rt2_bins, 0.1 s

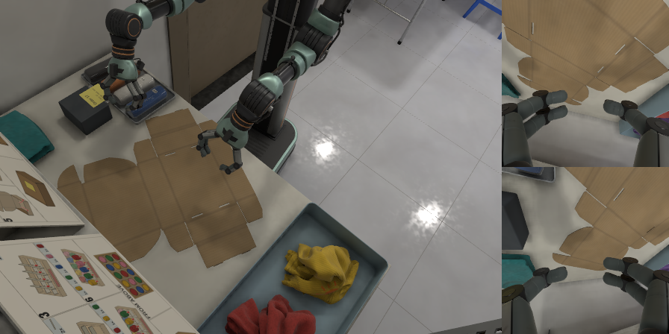R 641 -176 191, 49 21 -85, -10 98 18, 46, tips 0 -32 130, 12 31 131, -12 31 131. L 639 148 191, 49 -20 -85, 10 98 -17, 46, tips 0 32 130, 12 -31 131, -12 -31 131. Base. Camera 1096 425 1080, -49 -17 -86, -52 84 12

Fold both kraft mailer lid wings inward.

0 128 128 128 128 128 128 161 128 128 128 128 128 128 128 128 128 128 128 128 128 128 128 161 128 128 128 128 128 128 128 128 128 136 143 122
